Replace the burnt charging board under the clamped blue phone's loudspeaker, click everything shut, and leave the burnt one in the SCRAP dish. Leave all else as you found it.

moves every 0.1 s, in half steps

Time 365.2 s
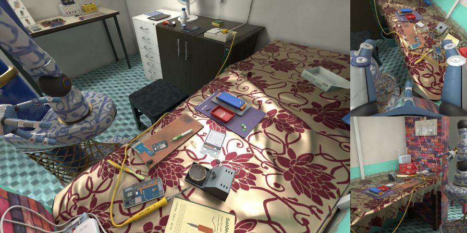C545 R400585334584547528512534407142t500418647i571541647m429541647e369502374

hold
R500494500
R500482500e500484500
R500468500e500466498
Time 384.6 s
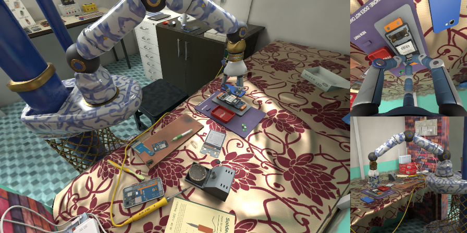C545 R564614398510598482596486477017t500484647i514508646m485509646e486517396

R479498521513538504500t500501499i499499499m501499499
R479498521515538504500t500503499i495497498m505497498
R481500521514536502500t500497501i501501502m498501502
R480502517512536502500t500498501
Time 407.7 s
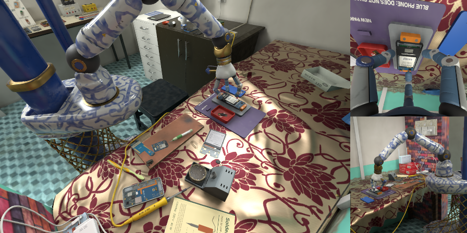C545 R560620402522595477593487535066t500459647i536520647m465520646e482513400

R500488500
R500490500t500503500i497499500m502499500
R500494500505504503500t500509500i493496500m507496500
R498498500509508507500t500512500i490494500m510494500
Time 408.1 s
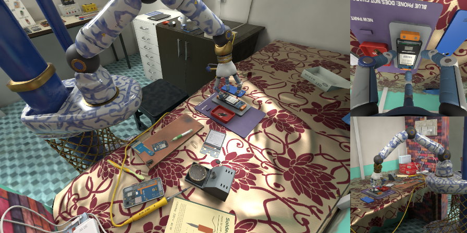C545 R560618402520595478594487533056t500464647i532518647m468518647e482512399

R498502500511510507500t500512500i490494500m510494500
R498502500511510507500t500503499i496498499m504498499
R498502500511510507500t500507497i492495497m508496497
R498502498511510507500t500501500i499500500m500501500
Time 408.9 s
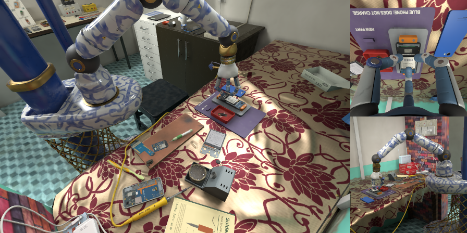C545 R559618402513598486597491523031t500476646i520512645m480512645e484514394

hold
R498506498
R498512498
R500514498
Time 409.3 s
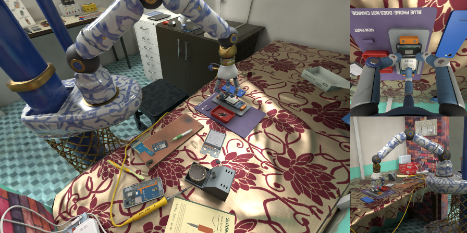C545 R559620402513598486597491523035t500474647i522513647m478513646e484515394

R500514500
R500512500
R500516500
R500520500
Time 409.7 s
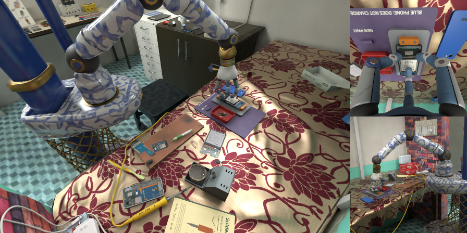C545 R559621402513598486597490523035t500475646i522514646m478513646e485516394

R500522500
Rt500499501i501499501
hold
Rt500501500i499497500m502498499
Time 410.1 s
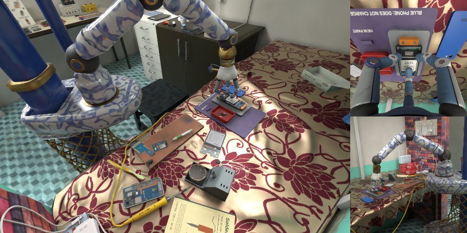C545 R559621402513598487597490523035t500475646i521514646m478513646e485516394

Rt500504499i495495498m507496498
R500522500t500508498i491493497m510494496
R502522500t500507498
R504524501
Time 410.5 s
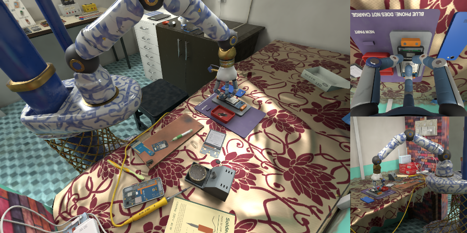C545 R558622402512598486597492523019t500479644i513508643m487508643e485516394

R506524501t500502500i500499500m500500501
R508526501499502496500t500494504i510505504m490506504
Rt500493504i511506504
Rt500492505i513507505
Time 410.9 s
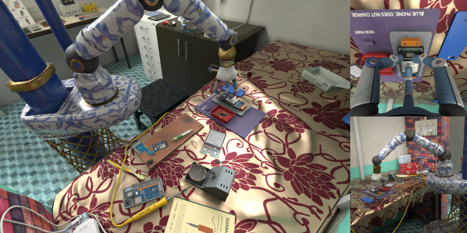C545 R558622402512598486597492523026t500478644i515508643m480512646e485516394

Rt500492505i513508505
R504504499500500500500t500491505i514509505
Rt500491505i515509505
R502508500t500491504i514508504
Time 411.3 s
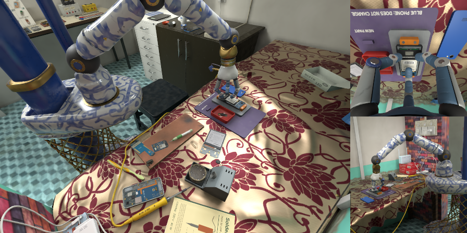C545 R559621402511598486597493523034t500475646i522512646m478513646e485516394

Ri511507504
Rt500492503
hold
R498516498i508504503
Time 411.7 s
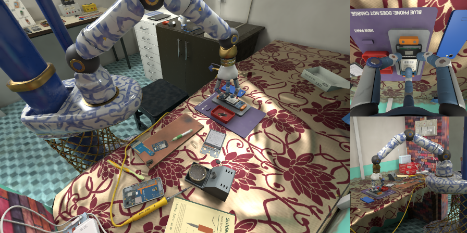C545 R559620402512598486597492523037t500475647i524515647m478513646e485516394

R498520498
R498524498
R498528498t500492502i507503503
R498530498
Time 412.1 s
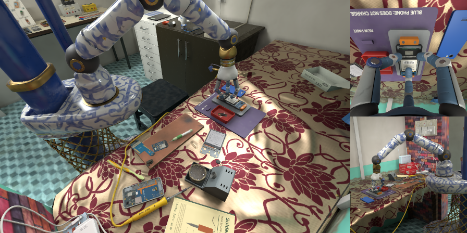C545 R559621402512598486597491523037t500475647i524515647m478513646e485516394

Ri507502503
Ri506502503
Rt500491502i506501503
Rt500490502i507501503m499500500
R498516500t500488502i508502503m498501500
R498500500
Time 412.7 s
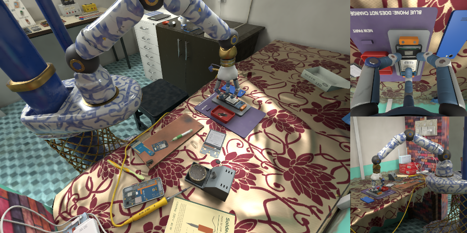C545 R559621402512598487597491523038t500474646i524514647m477513646e485516394

R498482500t500483502i514505502m494503500
R499466504t500483500i519509501m490506500
R513464522498500498500t500490498i514508498m486508500
R535474550495498497500t500493498i508506497m485508500
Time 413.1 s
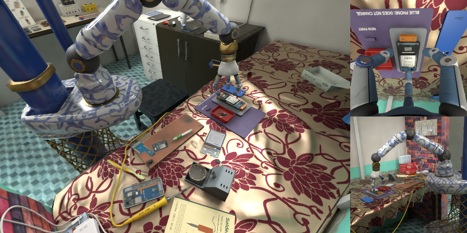C545 R560615404512598486597491523070t500454647i540521648m468519647e483514395

R550490574495498497500t500497499i503503498
R558498583495498495500i500502499
R557508579497498494500
R550516572497498494500
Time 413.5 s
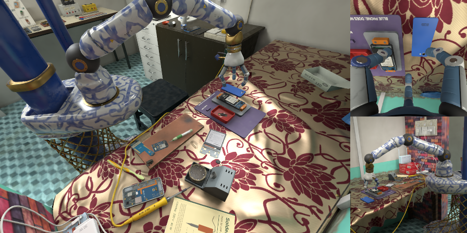C545 R570614418515597483596490524082t500451646i543525646m458524646e489526406

R535528550497498494500
R515536522497498494500
R503528504
R500514498
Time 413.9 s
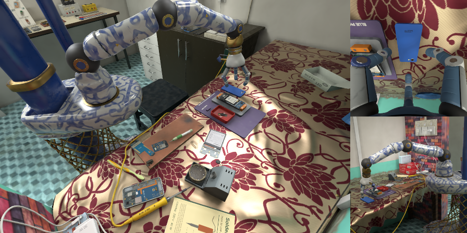C545 R576620426518597481596487525082t500451646i542525646m458524646e492536412

hold
R500500498
hold
R503514495500500498500
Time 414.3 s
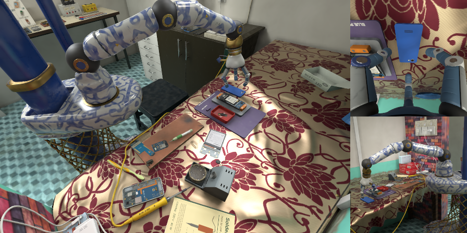C545 R576621426518597481596487526082t500451646i542525646m458524646e492535411

R507532489499502496500t500501500i499499500m501500500
R510540485t500502500i497498500m503499500
R510536486t500501500i500499500m501500500
R507526493502500498500t500506500i496497500m505497500
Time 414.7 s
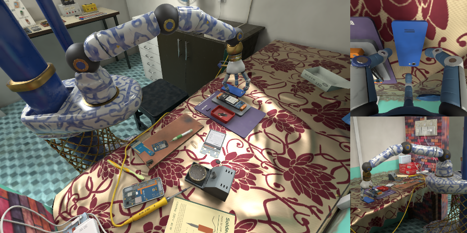C545 R578628423519596481596486525079t500452646i541524646m459524646e493540411

Rt500511500i491495500m509495500
R500500500500498498500t500512500i490494500m510494500
Rt500512500i490494500m510494500
R498500502500496500500t500502499i497498499m503499499
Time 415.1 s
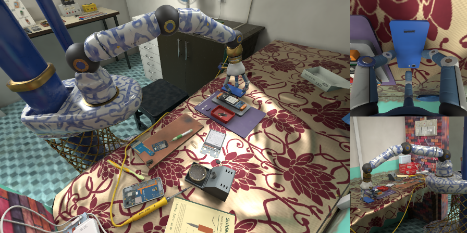C545 R578629423521596481595484526059t500463647i534520647m468518647e493540411

Rt500508498i491494498m508496498
R498502500500496500500t500508498i489492497m508495498
Rt500509498i489492497m509495498
R500502502500496500500t500508498i489491497m506496498
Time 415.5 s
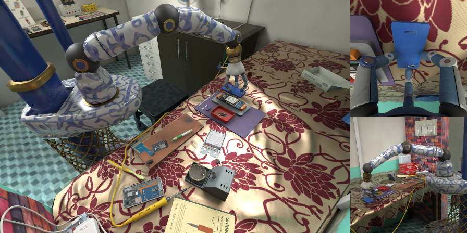C545 R578629424521596482595484528049t500466646i530521646m477514645e493539410

R500502502t500509498i489490496m505497498
R500500502500498500500t500510498i488489496m504498499
R500496500t500511497i487488495m504498498
R500492500
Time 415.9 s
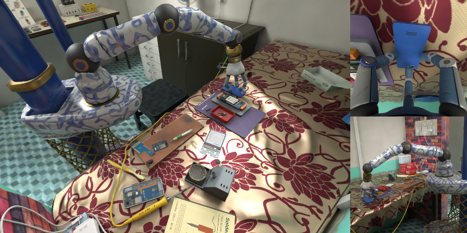C545 R578629424521596482594485530044t500467646i527522646m482511643e493539410

R500484500t500512496i487486494m503498498
R500472500
R500460500
R494448485
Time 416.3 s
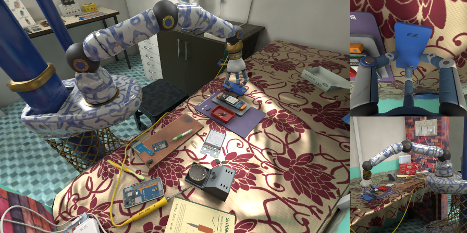C545 R578623424522596482594484530041t500467646i525523646m485509641e492536410

R485442466498498502500
R476454439496498503500
R468480415496496503500
R465496404496496503500
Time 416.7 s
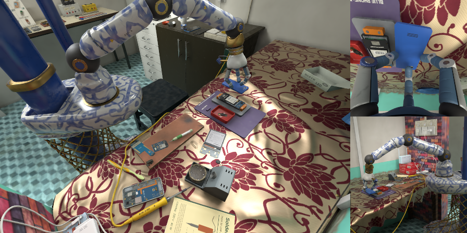C545 R573615412521596481594486532041t500467646i525523646m485509641e488523403

R463500408494496503500e481456448
R470502429e486470459
R481508452497498505500
R491508475
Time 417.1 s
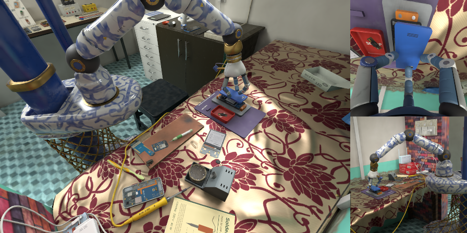C545 R567615397520596479593488534041t500467646i525523646m485509641e485516395

hold
R500500498
hold
hold
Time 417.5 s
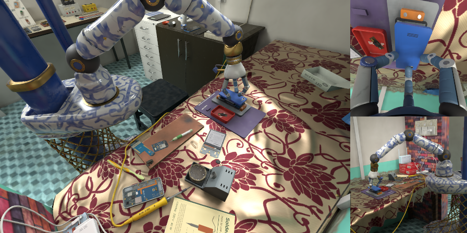C545 R567616396519596478593489535041t500467646i525523646m485509641e485516394

R500506502495498505500
R501516504488496514500
R503518504490496514500
R500514502495498507500
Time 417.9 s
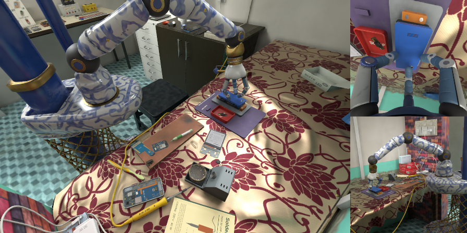C545 R567618396514596474593497537041t500467646i525523646m485509641e488521397

R497506496
R495502497
R495502495503500495500
R495502495509500491500
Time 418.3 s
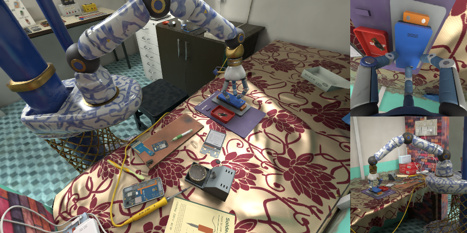C545 R566620396513595473593498537040t500467646i525523645m485509641e488521397

R495502495509500491500
R497504496507500493500
R500504498505500495500
Ri487488495
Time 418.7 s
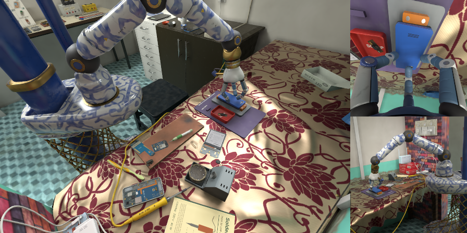C545 R566620395519596479592490537040t500467646i524524645m485509641e486518394

Rt500508498i491491497m497502502
Rt500498500i501496500m487507505
Rt500489501i511502501m478513506
Rt500486501i513504501m479512504
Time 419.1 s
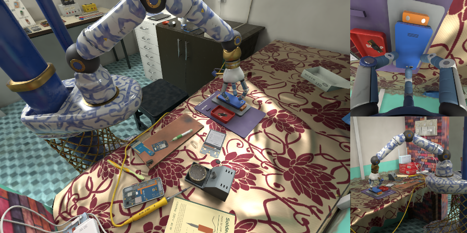C545 R566620395519596479592490537046t500467646i525523646m478513644e486518394

Rt500485501i515503501
R500502500t500493500i511498500
Rt500499500i505497500
Ri501498500
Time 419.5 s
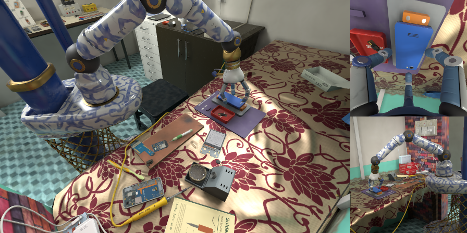C545 R566621395519596479592490537078t500452647i541524646m461523647e486518394

R500496500
R500490500
R500486500
R500484500
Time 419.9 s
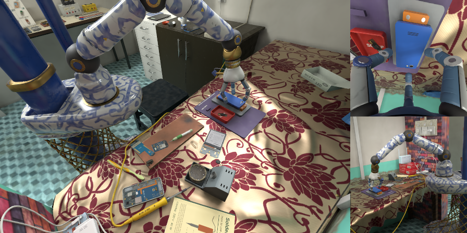C545 R566619395519596479592489537077t500453647i540523647m461523647e486517394

R500486500
R498488500t500501500i499500500m501499500
R498492502505502503500t500507500i494497500m506497500
R497498505509506507500t500512500i490494500m511494500
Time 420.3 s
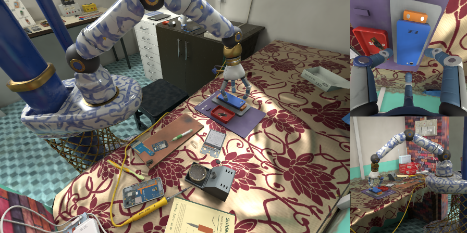C545 R566617395519596480592490537076t500454647i540523647m461522647e485516393

R497502505514508510500t500512500i490494500m511494500
R496502503516510512500t500513500i490494500m511494500
R496504503516510512500t500506500i491495500m505497500
R497504505514510512500t500506500i496497500m505497500
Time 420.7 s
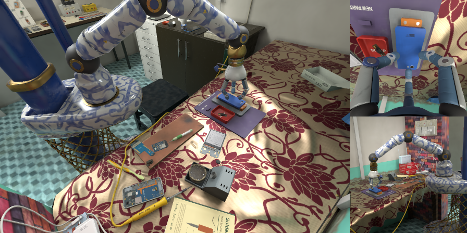C545 R565618396510599489596494529045t500470647i527516647m474515647e487520389

R495502505514510512500t500501500m501499500
R494504503514510512500t500506498i496497498m506496498
R496502501511506509500t500501500i498499500m501499500
hold
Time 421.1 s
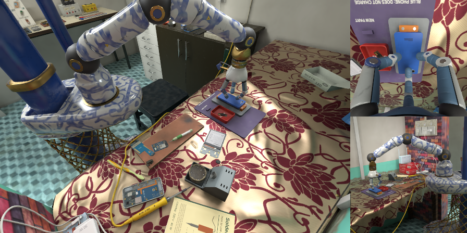C545 R563618397502600497597499522037t500474646i524513646m477513646e489524386

hold
hold
R500506500
R500512500
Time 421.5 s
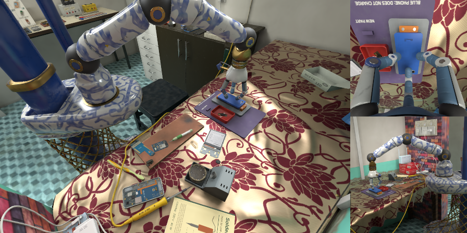C545 R563619397501600499597499522038t500473647i524513647m477513647e489524386

R500516500
R500514500
R500512500
R500514500
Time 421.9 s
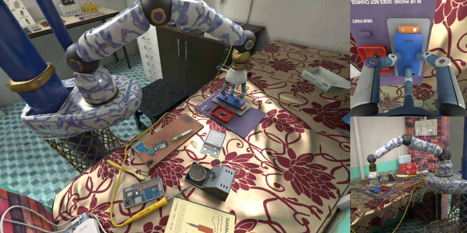C545 R563621397501600499597499522038t500473647i524513647m477513647e490525386

R500518500
R500522500
R500524500i499500500m500501500
R500528500
